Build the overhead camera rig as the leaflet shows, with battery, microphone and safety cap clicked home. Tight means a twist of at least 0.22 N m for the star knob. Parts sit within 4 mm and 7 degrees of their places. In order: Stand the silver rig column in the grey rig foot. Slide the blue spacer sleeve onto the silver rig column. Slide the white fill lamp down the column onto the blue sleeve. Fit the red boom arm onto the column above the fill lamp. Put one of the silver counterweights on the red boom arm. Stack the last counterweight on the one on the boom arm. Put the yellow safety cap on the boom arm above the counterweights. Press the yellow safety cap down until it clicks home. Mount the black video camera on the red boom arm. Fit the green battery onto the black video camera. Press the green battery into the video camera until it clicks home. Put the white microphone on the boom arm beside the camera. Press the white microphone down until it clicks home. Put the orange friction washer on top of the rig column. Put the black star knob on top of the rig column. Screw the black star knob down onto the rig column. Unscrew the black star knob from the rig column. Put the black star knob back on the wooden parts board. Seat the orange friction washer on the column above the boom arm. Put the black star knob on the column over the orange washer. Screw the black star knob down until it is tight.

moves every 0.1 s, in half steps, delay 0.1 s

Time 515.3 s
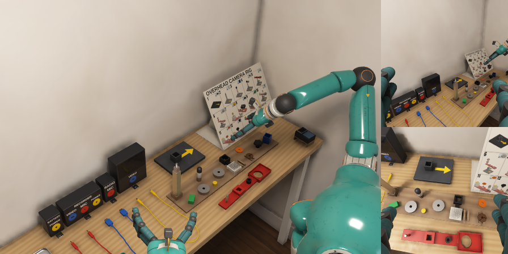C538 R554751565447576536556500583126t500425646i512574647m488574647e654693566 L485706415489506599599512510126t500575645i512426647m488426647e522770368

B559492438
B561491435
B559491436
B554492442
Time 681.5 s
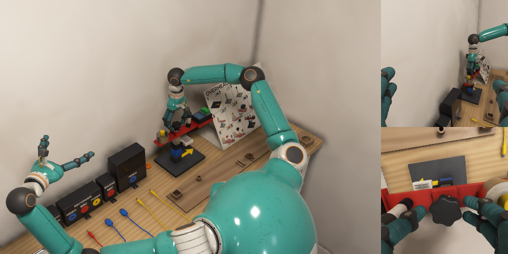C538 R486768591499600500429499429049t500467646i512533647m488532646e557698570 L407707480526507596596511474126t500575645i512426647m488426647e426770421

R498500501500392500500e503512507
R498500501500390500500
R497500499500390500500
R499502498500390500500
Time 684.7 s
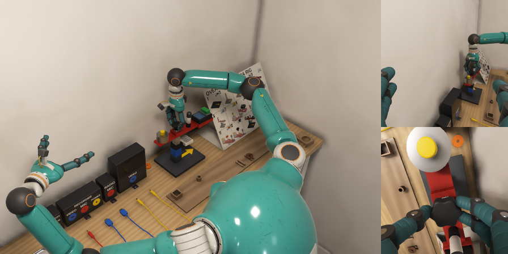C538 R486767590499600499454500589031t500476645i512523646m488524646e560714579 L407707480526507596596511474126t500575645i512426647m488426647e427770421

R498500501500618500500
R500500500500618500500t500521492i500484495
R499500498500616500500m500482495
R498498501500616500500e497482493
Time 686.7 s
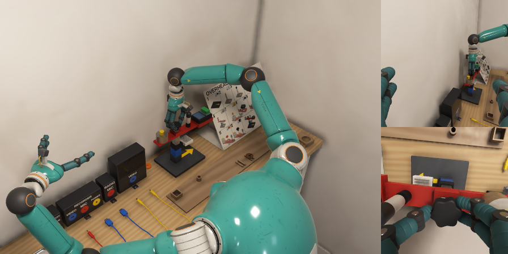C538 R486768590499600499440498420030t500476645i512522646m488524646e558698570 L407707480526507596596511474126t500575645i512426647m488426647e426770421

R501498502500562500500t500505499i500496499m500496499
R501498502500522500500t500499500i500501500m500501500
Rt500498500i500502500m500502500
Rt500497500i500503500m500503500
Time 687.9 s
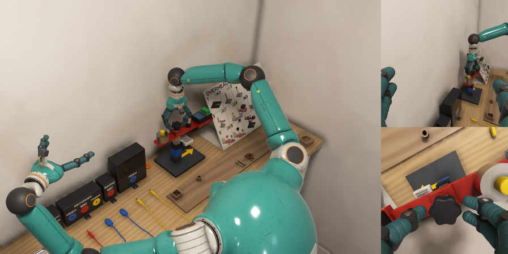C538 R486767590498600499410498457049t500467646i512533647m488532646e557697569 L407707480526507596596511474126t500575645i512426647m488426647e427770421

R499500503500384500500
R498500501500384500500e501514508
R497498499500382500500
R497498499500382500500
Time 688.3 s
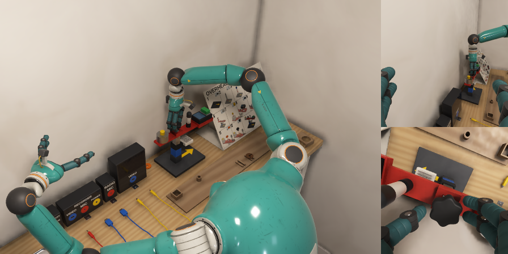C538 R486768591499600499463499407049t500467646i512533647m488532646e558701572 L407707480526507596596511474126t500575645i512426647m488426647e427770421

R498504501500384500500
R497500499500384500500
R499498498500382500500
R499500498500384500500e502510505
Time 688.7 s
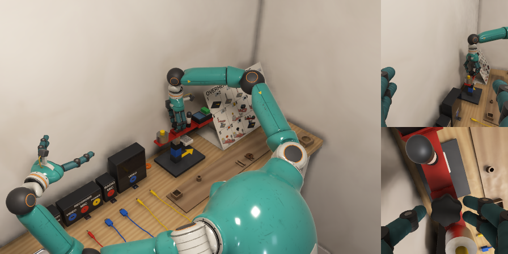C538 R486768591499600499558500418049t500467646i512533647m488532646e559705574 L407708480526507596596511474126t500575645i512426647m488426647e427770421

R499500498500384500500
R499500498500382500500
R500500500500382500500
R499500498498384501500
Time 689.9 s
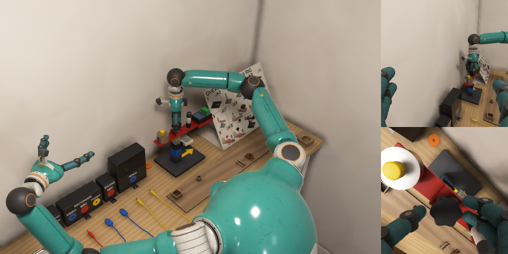C538 R486767590499600500488500599049t500467646i512533647m488532646e560713578 L407707480526507596596511474126t500575645i512426647m488426647e427770421

R501502502500388500500t500503500i500497500m500497500
R500500500500426500500t500505500i500495500m500495500
R500500500499468498500t500505500i500495500
Rt500505500i500495500m500495500
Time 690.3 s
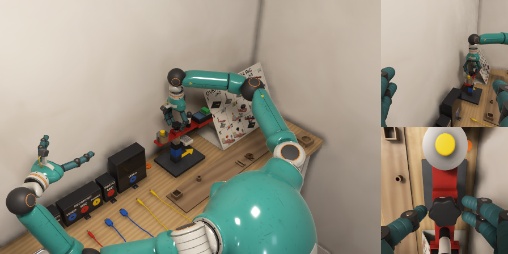C538 R486768590498600500424499565044t500469646i512530647m488530646e561715579 L407708480526507596596511474126t500575645i512426647m488426647e427770421

Rt500505500i500495500m500495500
Rt500505500i500495500m500495500
Rt500500499i500495500m500495500
R500500500500506500500t500499500i500495500m500501500
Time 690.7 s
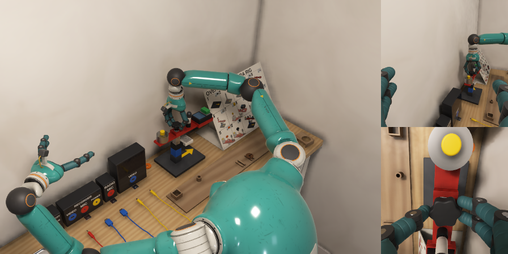C538 R486768590499600499422500562034t500474646i512525647m488525647e560716579 L407707480526507596596511474126t500575645i512426647m488426647e427770421

R500500500500544500500t500511497i500493498m500493498
R499500498500588500500t500524492i500486495m500485495e503486497
R500500500500612500500t500526490i500484494m500481494
R500500500500616500500t500521492i500486495m500483495
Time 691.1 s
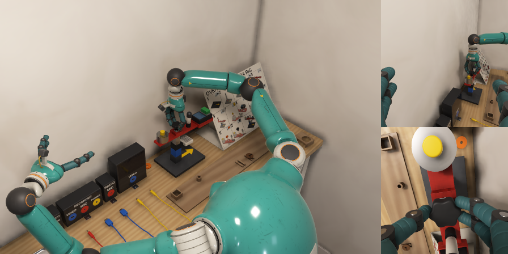C538 R486768590499600499446500584031t500475645i512522647m488524646e560714579 L407707480526507596596511474126t500575645i512426647m488426647e427770421

R500500500500616500500
R500500500500616500500i500485495e499484494
R498498501502618499500
R498498501502618499500
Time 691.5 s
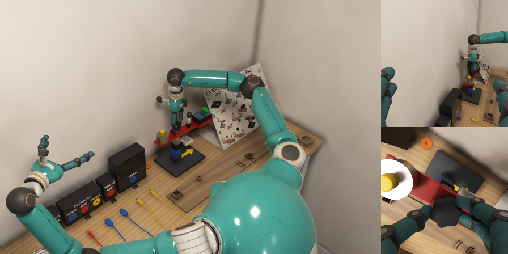C538 R486768590499600499530501595030t500476645i512522647m488525647e560712578 L407707480526507596596511474126t500575645i512426647m488426647e426770421

R498500501500616500500
R500500500500616500500
R500498500500616500500e499482492
R500498500502616499500
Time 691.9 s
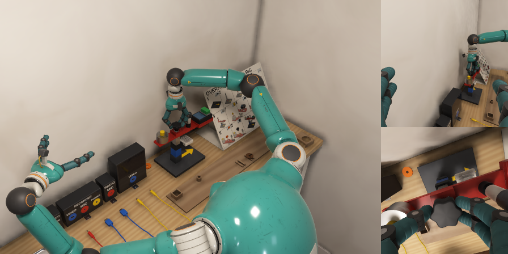C538 R486768590499600499593501538030t500476645i512522647m488525647e559710577 L407707480526507596596511474126t500575645i512426647m488426647e426770421

R500498500502616499500
R500498500500618500500
R501498502500616500500
R503498501502616499500e497480488
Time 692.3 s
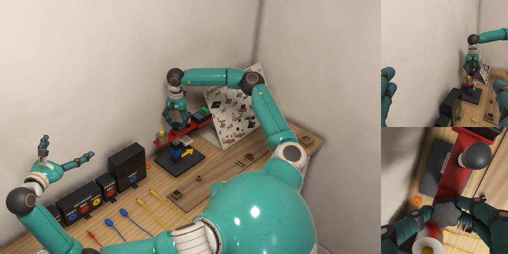C538 R486768590499600499588501453030t500476645i512522647m488525647e559706575 L407707480526507596596511474126t500575645i512426647m488426647e426770421

R501498502502618499500
R500498500500616500500
R501498502500616500500
R503498501502618499500
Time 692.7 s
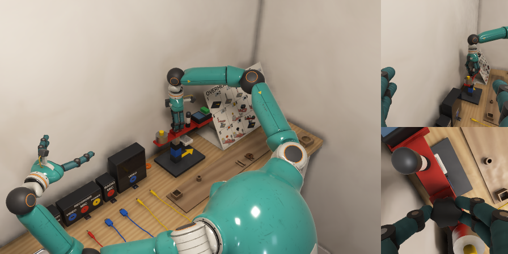C538 R486768591499600499521499402030t500476645i512522647m488525647e558703573 L407707480526507596596511474126t500575645i512426647m488426647e427770421

R502498499502618499500e495476485
R502498499502616499500
R502498499502616499500
R502498499502610499500t500516495i500488496m500486496
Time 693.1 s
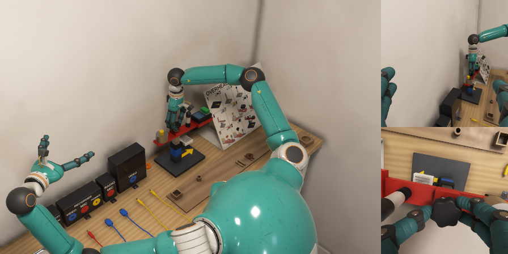C538 R486768591499600499447498415030t500476645i512522647m488525646e558699570 L407707480526507596596511474126t500575645i512426647m488426647e427770421

R503498501500574500500t500506499i500495499m500494499
R503498501500532500500t500499500i500501500m500501500
Rt500498500i500502500m500502500
Rt500497500i500503500m500503500
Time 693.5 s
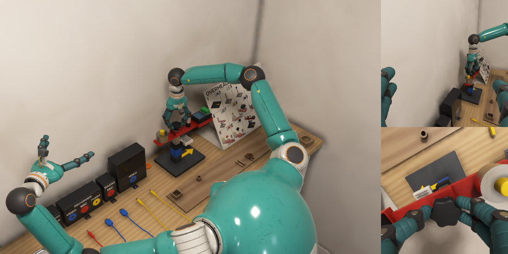C538 R486768590498600499406498465032t500475646i512523647m488525647e557696569 L407707480526506596596511474126t500575645i512426647m488426647e427770421

Rt500496500i500503500m500503500
Rt500493500i500509500m500507500
Rm500505500
Ri500505500m500502500
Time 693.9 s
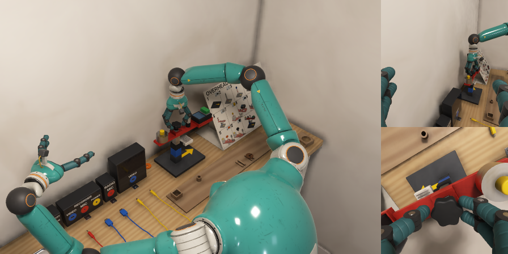C538 R487767591498600499406498466042t500470646i512528647m488530647e557696569 L407707480526507596596511474126t500575645i512426647m488426647e427770421

hold
hold
R498500501500468500500i500499500
R498502501500424500500
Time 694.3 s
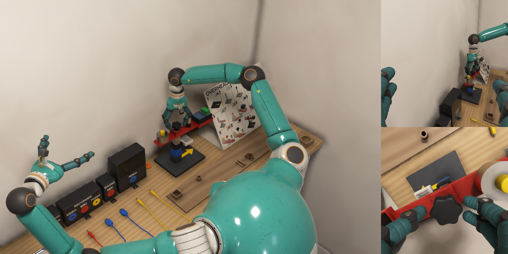C538 R486767591498600499406498466049t500467646i512533647m488533647e557696569 L407707480526507596596511474126t500575645i512426647m488426647e427770421

R498502501500398500500
R498500501500392500500e502514510
R498500501500390500500
R500500500500390500500
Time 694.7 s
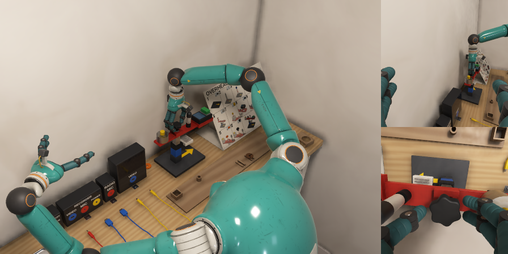C538 R486768591499600499439499421049t500467646i512532647m488532647e558700571 L407708480526507596596511474126t500575645i512426647m488426647e427770421

R500500500500390500500
R497500499500390500500
R497500499500392500500e501512506
R497500499500392500500
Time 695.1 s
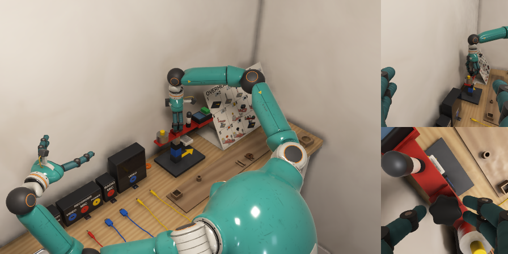C538 R486768591499600500528500404049t500467646i512532647m488532647e559703573 L407707480526507596596511474126t500575645i512426647m488426647e427770421

R499498498500390500500
R499500498500390500500
R500500500500392500500
R500500500500392500500e500510504
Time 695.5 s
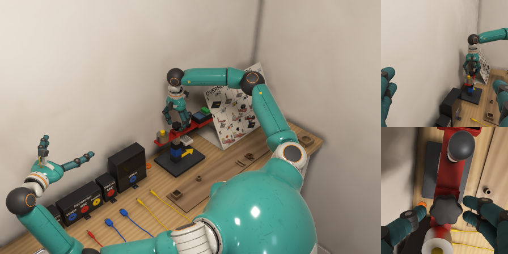C538 R486768590499600500589501455049t500467646i512532647m488532647e559706575 L407707480526507596596511474126t500575645i512426647m488426647e427770421

R499500498500390500500
R498500496500390500500
R501504497499390498500
R500500500500390500500
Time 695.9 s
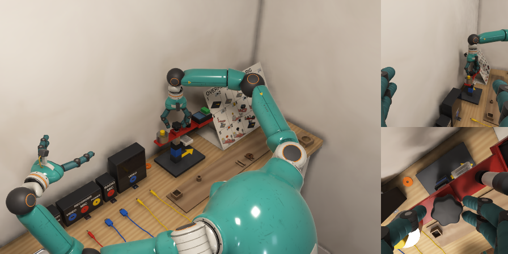C538 R486768590499600500597501524049t500467646i512532647m488532647e559709576 L407707480526506596596511474126t500575645i512426647m488426647e427770421

R500498500498392501500e502506504
R502498499500392500500
R502500499500390500500
R502500499500390500500
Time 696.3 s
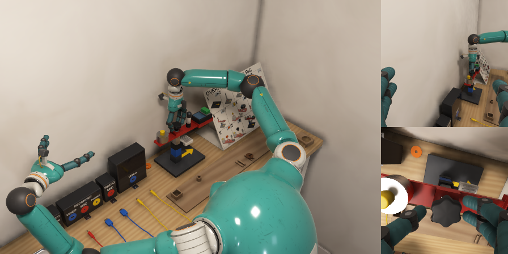C538 R486768590499600500539501592049t500467646i512532647m488532647e560711577 L407708480526507596596511474126t500575645i512426647m488426647e427770421

R500500500500392500500
R500500500500392500500
R500500500500390500500e501506502
R503500501500392500500t500502500i500497500m500498500
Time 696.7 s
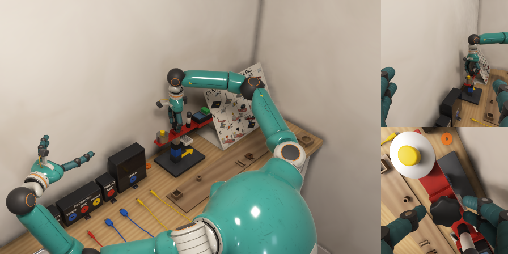C538 R486768590499600500459500591049t500467646i512532647m488532647e560715579 L407707480526507596596511474126t500575645i512426647m488426647e427770421

R502500499500422500500t500505500i500494500m500494500
R500502500499464498500t500505500
R498500501500490500500t500505500i500494500m500494500
Rt500505500i500494500m500494500
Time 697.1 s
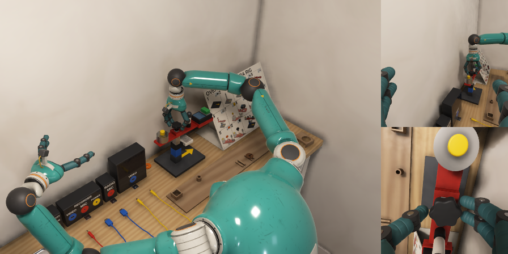C538 R486768590499600500417499555041t500471646i512528647m488528647e560716579 L407707480526507596596511474126t500575645i512426647m488426647e427770421

R500500500500500500500t500505500i500494500m500494500
Rt500500499i500494500m500499500
R500500500500502500500t500504499i500497499m500496499
R500500500500534500500t500516495i500489496m500487496
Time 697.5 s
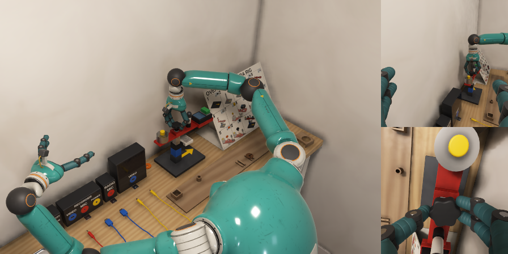C538 R486768590499600500416499554034t500473646i512523647m488525647e560716579 L407707480526507596596511474126t500575645i512426647m488426647e427770421

R500500500500578500500t500527490i500481493m500480493
R500500500500602500500t500523491i500484494m500482494
R499500498500610500500t500522492i500484494e500484496
R499498498500612500500t500521492i500483494
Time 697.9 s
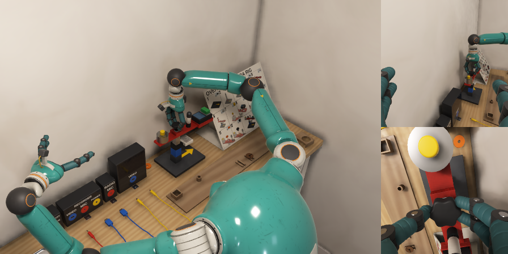C538 R486768590499600500451500587030t500476645i512522647m488524647e560715579 L407707480526507596596511474126t500575645i512426647m488426647e427770421

R500498500500610500500
R498498501500610500500
R498498501500612500500
R497498499500610500500e499484492
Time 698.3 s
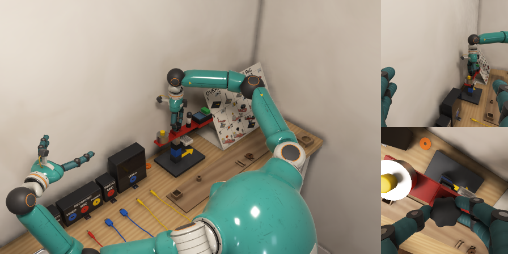C538 R486768590499600499531501595030t500476645i512522647m488524647e560712578 L407707480526507596596511474126t500575645i512426647m488426647e426770421

R500498500500610500500
R500498500502612499500
R500498500502612499500
R498498501500610500500
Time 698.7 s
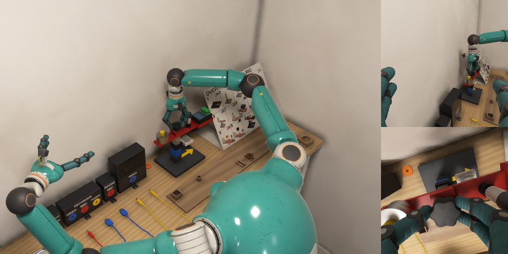C538 R486768590499600499587502550030t500476645i512522647m488524647e559710577 L407707480526506596596511474126t500575645i512426647m488426647e427770421

R500498500500610500500e498482490
R501498502502610499500
R501498502502610499500
R501498502500612500500
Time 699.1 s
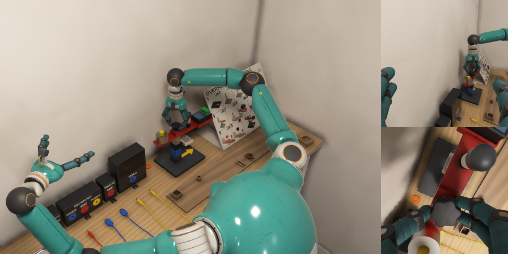C538 R486768590499600499595501469030t500476645i512522647m488524647e559706575 L407707480526506596596511474126t500575645i512426647m488426647e427770421

R501498502500612500500
R501498502500610500500e498480490
R502498499502610499500
R502498499502612499500t500522492m500481494
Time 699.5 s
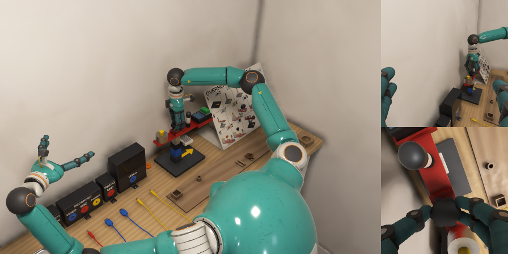C538 R486768591499600499541500409030t500476645i512522647m488524647e559704573 L407707480526507596596511474126t500575645i512426647m488426647e427770421

R503498501500612500500t500525490i500480492m500479492
R501498502500612500500t500527488i500478491m500476491
R500498500502612499500t500528487m500473489
R496500502502612499500i500485494m500471489e493480484
